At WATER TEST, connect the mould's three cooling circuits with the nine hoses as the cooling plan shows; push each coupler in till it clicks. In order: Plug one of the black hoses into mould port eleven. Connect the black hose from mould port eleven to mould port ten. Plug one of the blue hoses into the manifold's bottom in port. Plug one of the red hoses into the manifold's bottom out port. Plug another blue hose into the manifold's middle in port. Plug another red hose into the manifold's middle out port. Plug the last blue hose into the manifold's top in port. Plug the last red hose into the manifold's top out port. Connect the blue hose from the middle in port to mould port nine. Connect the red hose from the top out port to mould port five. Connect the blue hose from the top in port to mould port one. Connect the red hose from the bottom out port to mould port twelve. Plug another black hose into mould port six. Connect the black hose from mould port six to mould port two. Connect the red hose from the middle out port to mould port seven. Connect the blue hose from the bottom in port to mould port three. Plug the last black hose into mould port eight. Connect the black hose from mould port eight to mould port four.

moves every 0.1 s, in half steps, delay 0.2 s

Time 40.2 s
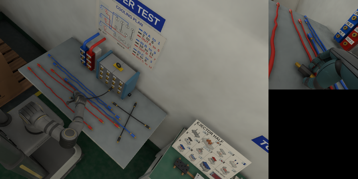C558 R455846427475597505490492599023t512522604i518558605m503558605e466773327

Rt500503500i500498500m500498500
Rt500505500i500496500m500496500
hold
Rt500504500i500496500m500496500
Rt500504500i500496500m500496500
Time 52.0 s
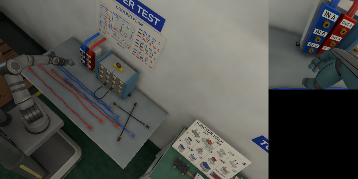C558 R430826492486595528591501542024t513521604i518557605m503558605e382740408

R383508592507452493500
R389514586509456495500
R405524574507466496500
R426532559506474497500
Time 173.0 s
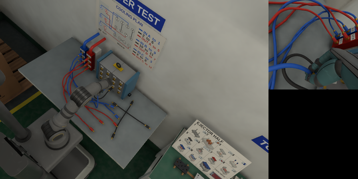C558 R508827431522597492446519582000t511530604i518539604m504548606e480727364

R580516410514574498500t503516495i499489495m500494497
R579518411516576496500
R574520410514576495500
R573526406513576493500t504518493i498489494m500493496
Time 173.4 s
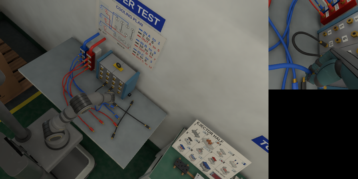C558 R522830415519598492489510599001t511530604i518538604m504548606e482724354

R572532401512574492500t503516494i498490495m500494497
R575534399510572490500e562570339
R573532403510564488500t504518494i498489495m500493497e547582353
R567534414509554489500t503516495i498491496e531578388
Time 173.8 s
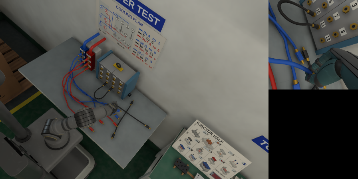C558 R534836397519598490535503594000t511530604i518538604m504548605e491731332

R551540432506536492500t504518494i498489495
R538542450503520494500t503516494i498490495m500494497
R523540469
R512534483
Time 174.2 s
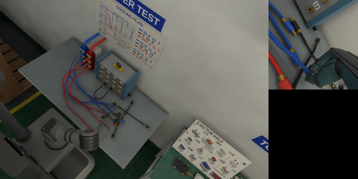C558 R545842384521597489558497582001t511530604i518539604m503547606e496743315

R504522493
R501510499
hold
hold
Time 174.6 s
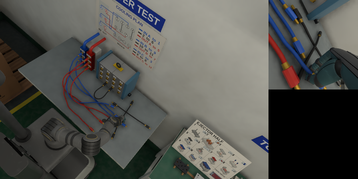C558 R546847382522597489558496581000t511530604i517539604m503547605e497748313

hold
hold
hold
Rt503510497i500496498m500498499
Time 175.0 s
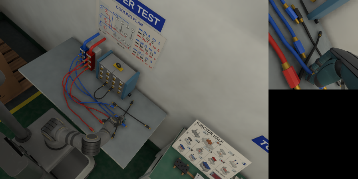C558 R546847382522597489558496581000t511530604i517539604m503547605e497748313

Rt502498500i501510502m500507500
Rt502488500i500521501m500510499
Rt501486500i501521500m500510499
Rt500486500i499516499m500510500
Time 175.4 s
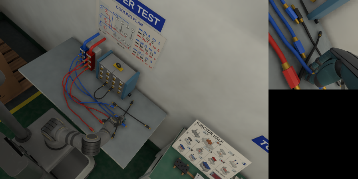C558 R546847382522597489558496581009t513528604i518547606m503553605e497748313

Rt500493501i500507500
Rt500498500
Rt500501500
hold
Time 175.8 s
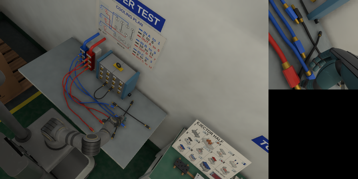C558 R546847382522597489558496581034t513515605i518562605m503562605e497748313

hold
hold
R500498500
R504482499
R506464497
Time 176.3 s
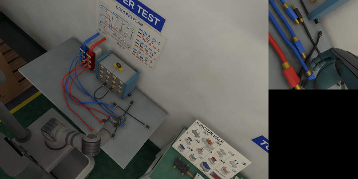C558 R546847382522597489558496581033t513517604i518562606m503562605e497748313

R513452493
R516452490
R522460485e478462512
R522470485
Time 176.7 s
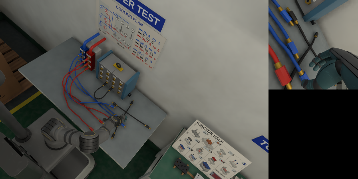C558 R548840381522597489558496581033t513517604i518562606m503562605e494740316

R516484488
R509492495
hold
hold
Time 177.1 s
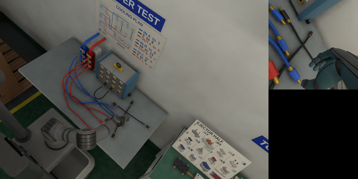C558 R551836379522597489558496581033t513517604i518562606m503562605e492736317

hold
hold
hold
R499502501
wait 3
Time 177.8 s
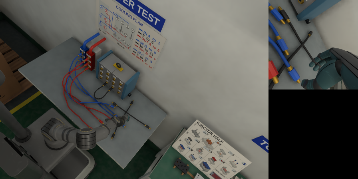C558 R550836379522597489558496581033t513517604i518562606m503562605e492736317

R497476497t500502500i500497500m500498500
R494448494i500498500m501500500
R494414494499492501500t500509499i499494499m500497500
R497392497499482501500t500503500i500497500m500496500
R503370503500470500500t500506499i500494499m500497500
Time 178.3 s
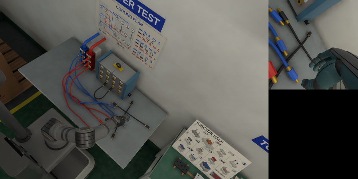C558 R550831378522597489558496581030t513518604i518560606m503562605e486729321

R504364504503466500500t500499500i501500500
R503376506501470501500t500503500i500497500m500499500
R503402503499478501500t500498501i500502500
R503440503499486501500
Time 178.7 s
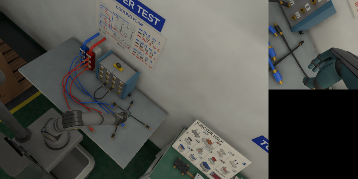C558 R550808378524597493543496590021t513523604i518556605m503558605e470716335

Ri500502500
R503494500
hold
hold
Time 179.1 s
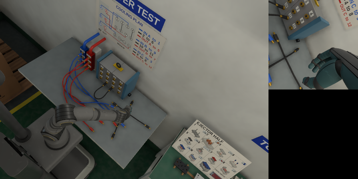C558 R550798379524597495536497593023t513522605i518557605m503558605e467715337

hold
B501508500
B502522500
B504537500
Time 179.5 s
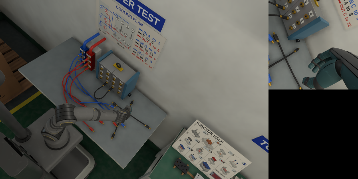C558 R550798379523597495536496593023t513522605i518557605m503558605e467715337

B505549500
B506557500
B506560500
B505558499
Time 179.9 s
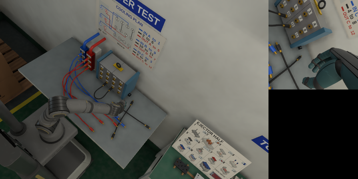C558 R537798393524597495536497593023t513522605i518557605m503558605e453715351

B505551499
B504540500
R504500499 B503525500
hold
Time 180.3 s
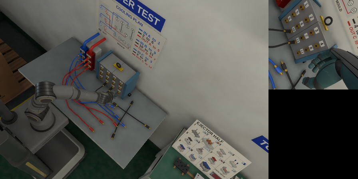C558 R521798408524597494536497593023t513522605i518557605m503558605e438715366

hold
hold
hold
hold
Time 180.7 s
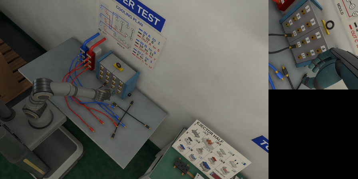C558 R520798409524597495536497593023t513522605i518557605m503558605e437715367

hold
hold
R507522504
R511550509
R519582515
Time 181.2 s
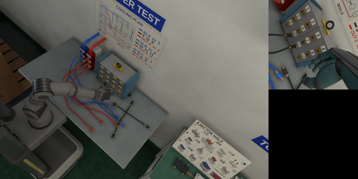C558 R520799409524597494536497593023t513522605i518557605m503558605e437715367

R524602519500502500500
R526614522
R526616522
R522602517500502500500
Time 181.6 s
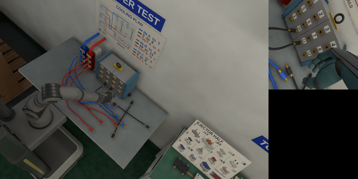C558 R524816412523597494536497593023t513522605i518557605m503558605e450722364

R518584513
R514562512
R510548510
R506528506
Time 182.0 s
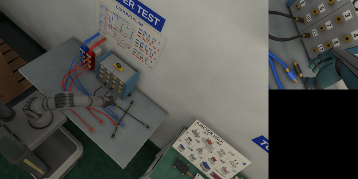C558 R527832415523597494537497593023t513522605i518557605m503558605e462733361

hold
hold
R500500500
hold
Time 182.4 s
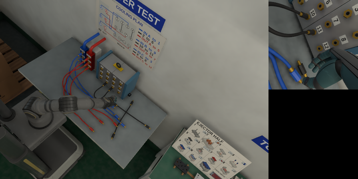C558 R528836415523597494537497593023t513522605i518557605m503558605e464736360

R499502501
R483512508
R467524515500502500500
R467534515
R481540509
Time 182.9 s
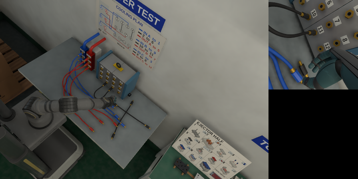C558 R525838417523597494537497593023t513522605i518557605m503558605e465737358

R494538503
R501534501
R501528499
R501522499
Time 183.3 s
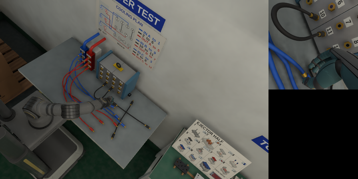C558 R523844418523597494538497592023t513522605i518557605m503558605e468744354

R500514500
hold
hold
hold
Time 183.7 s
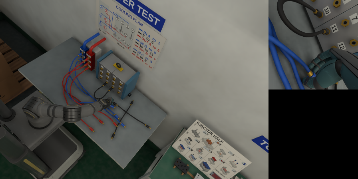C558 R523847417523597494538497592023t513522605i518557605m503557605e469746352

hold
Rt500503500i500498500m500498500
Rt500506500i500496500m500495500
Ri500496500
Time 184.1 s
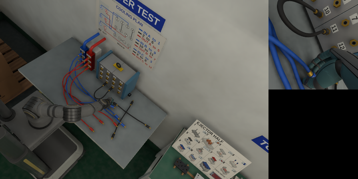C558 R523847417523597494538497592023t513522605i518557605m503557605e469746352

Rt500506499i500496500m500495500
Rt500507499i500495500m500495500
Rm500495500
Rt500499500i500495500m500501500
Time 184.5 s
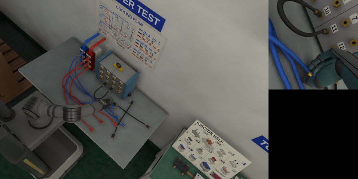C558 R523847417523597494538497592013t512526605i518552605m503552605e469746353

Rt500499500i500494500m500501499
Ri500494500
Ri500492499
Rt500504499m500499500
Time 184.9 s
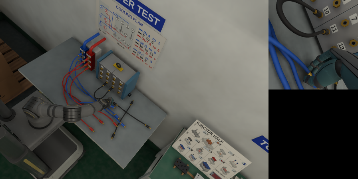C558 R523847418523597494538496592013t513526605i518550607m503553605e469746352

Rt501512497i499490496m500496499
Rt502520493i498486494m500493498
Rt502522491i498484492m501492497
Ri499485493
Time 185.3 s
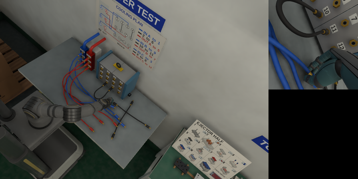C558 R523847418523597494538496592007t513528604i518546606m503551605e469747352

hold
R500500500
R499488499
R496472496500502500500
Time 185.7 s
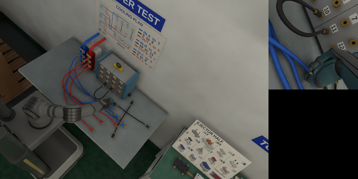C558 R523847418523597494538496592006t513529604i518546606m504551605e469747352

R492454486500504500500t502517494i499487495m500493498
R485444470500508500500t501514495i499489495m500494498
R473442440500514500500
R458448413500522500500t501515495
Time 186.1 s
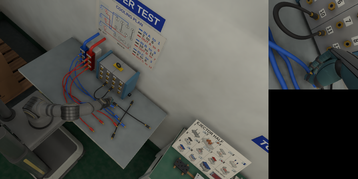C558 R522841415523597494540496592007t513529604i519546606m504551605e465740352

R449466391500528500500t501517494i498487495m500493497
R443484380500532500500t502519493i498486494e419486406
R443504380499532501500t502521491i498485493m500492496e420506402
R445518384499530501500m500492497e424522406
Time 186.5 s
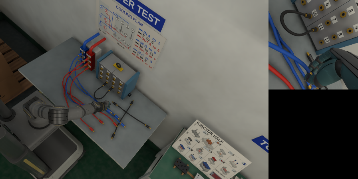C558 R514834397523597490554496584007t513529604i518546606m504551605e452733339

R454534403499526501500e440536419
R464542424500520500500e456544434
R476546449500514500500t502515495i501489496m500495498e476550449
R484546469500510500500
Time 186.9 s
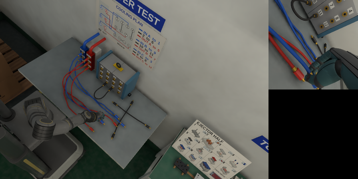C558 R505838379520597486567496574006t512529604i516546605m504551605e441739323

R492542483
R497534491m500494498
R500520497
R500508500499500501500
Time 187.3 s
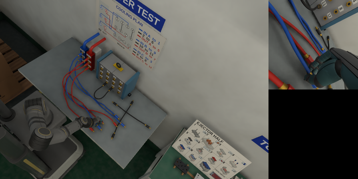C558 R502846374520597486570496571007t513529604i518546606m503551605e439747317

hold
R501500501
hold
hold
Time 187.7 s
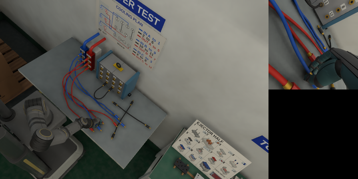C558 R502847374519597485570497571007t513528604i518546606m503551605e440748317

Rt501510496i499494497m501498498
Rt500500499i500504499m500503499
Rt500494500i500512500m500506500
Rt499492501m500506501
Rt499492501i499509500m500505501
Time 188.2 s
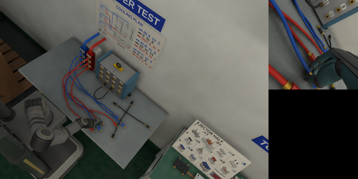C558 R502847374519597485570497571009t513528604i518548605m503553605e440748317

Rt500496500i499503500m500502500
Rt500499500
R501496501
R501476501
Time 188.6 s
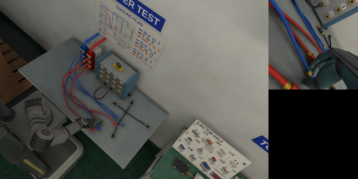C558 R502847374519597485570497571024t512521604i517558605m503558605e440748317

R501454501
R500438500
R501438501
R500456503
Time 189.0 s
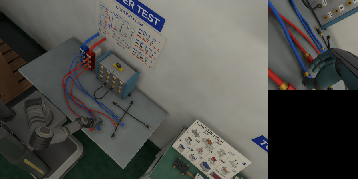C558 R503842374519597485570497571024t513521605i517558605m503558605e438740321

hold
hold
hold
R502476496
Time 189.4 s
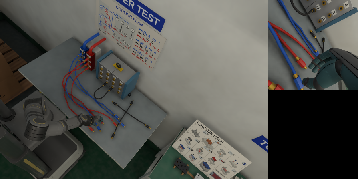C558 R502835374519597485570497571024t513521605i517558605m503558605e435734325

R503452492500502500500
R509426492500512500500
R517414495500524500500
R540408498500538500500
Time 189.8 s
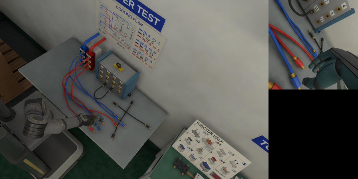C558 R503830373519597485571497570024t513521605i517558605m503558605e431727330

R557414501499546501500
R556432507500538500500
R545450510499526499500
R532466508500518497500
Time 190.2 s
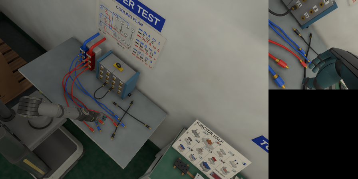C558 R509815372514597481585498553024t513521605i517558605m503558605e427713356

R530470508500514500500
R528472506500514500500
R527474508500512500500
R525474506500514500500
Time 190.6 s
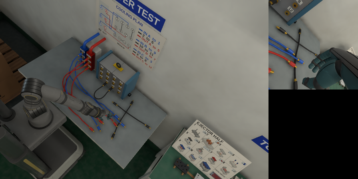C558 R515808374513597480590496542024t513521605i517558605m503558605e427712367

R493468504500516500500
R448460503499518501500
R417462500499516499500e397490502
R411472497499512499500
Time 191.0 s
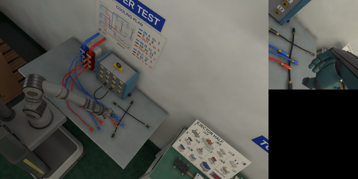C558 R517803375511597479594497535024t513521605i517558605m503558605e422711370

R436488497
R468496498
R490500501500500503500
hold
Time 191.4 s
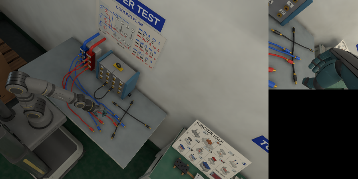C558 R503798374511597478596495529024t513521605i517558605m503558605e408711370

R501500501
hold
B499495500
B498482500
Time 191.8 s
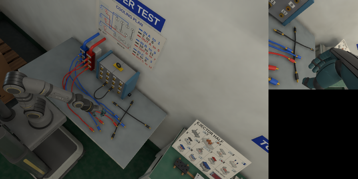C558 R502798374510597478596496529024t513521605i517558605m503558605e408711370

B496466500
B495452500
B494445500
B494442500
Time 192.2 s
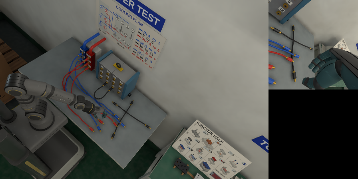C558 R509798368510597478596496529024t513521605i517558605m503558605e417711361

B494446500
B495455500
B497469500
B498485500
